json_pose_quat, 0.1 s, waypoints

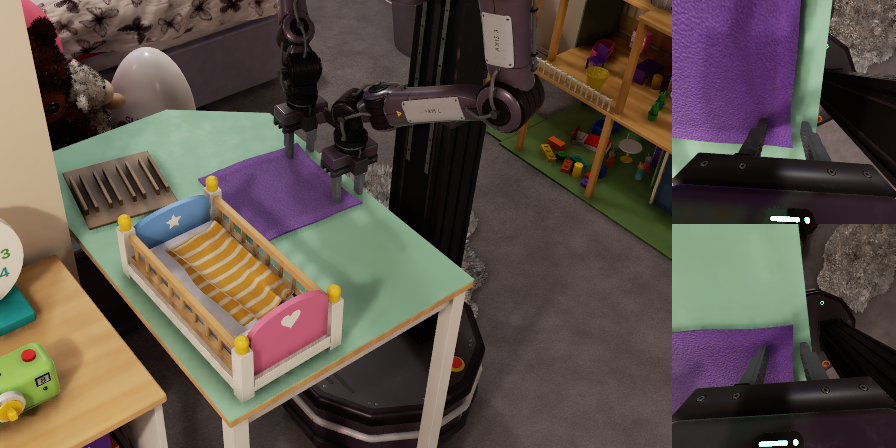R 110 -204 754, 2 0 -100, -100 9 -2, 43. L 118 -24 755, 0 0 -100, -100 8 0, 45. Base. Camera 1088 1102 1964, -48 -58 -66, -79 62 4
{"right": {"position": [0.110, -0.204, 0.754], "rotation": [0.005, -0.674, 0.738, -0.006], "gripper": 0.043}, "left": {"position": [0.118, -0.024, 0.755], "rotation": [0.003, -0.678, 0.735, 0.000], "gripper": 0.045}, "base": [0.000, 0.000, 0.000]}

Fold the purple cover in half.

{"right": {"position": [0.114, -0.205, 0.750], "rotation": [0.000, -0.678, 0.735, 0.000], "gripper": 0.021}, "left": {"position": [0.124, -0.023, 0.751], "rotation": [0.002, -0.679, 0.735, 0.001], "gripper": 0.022}}
